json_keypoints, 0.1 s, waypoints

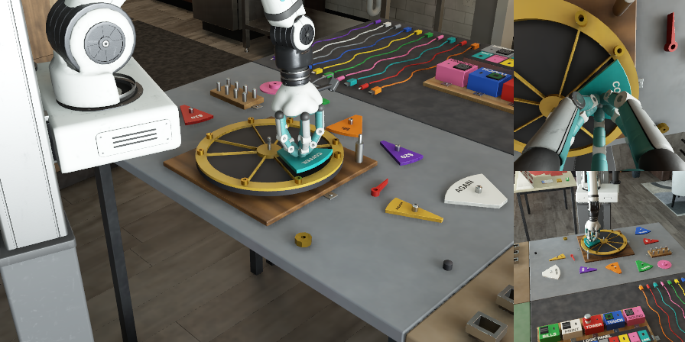R 469 40 73, 3 -8 -100, -71 -70 3, 7, tips 0 -10 147, 11 -3 147, 7 10 147, -7 9 147, -11 -3 147. Base. Camera -122 -1047 725, 36 79 -50, 91 -42 -2
{"arm": {"points": [464.4, 49.6, 192.8, 478.2, 49.4, 72.8, 459.0, 30.5, 73.7], "thumb": [0.0, -10.4, 146.7], "index": [11.4, -3.5, 146.6], "middle": [7.0, 10.2, 146.7], "ring": [-7.1, 9.4, 146.9], "little": [-10.8, -3.3, 146.5]}, "base": [0.0, 0.0, 0.000]}

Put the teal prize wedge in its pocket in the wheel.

{"arm": {"points": [466.1, 48.6, 184.8, 477.4, 46.2, 65.0, 463.3, 32.0, 65.6], "thumb": [-1.0, 6.5, 135.8], "index": [-3.7, 1.5, 137.4], "middle": [-5.7, -6.9, 133.7], "ring": [6.9, -7.6, 132.9], "little": [3.3, -1.1, 138.4]}, "base": [0.5, -0.2, 0.000]}
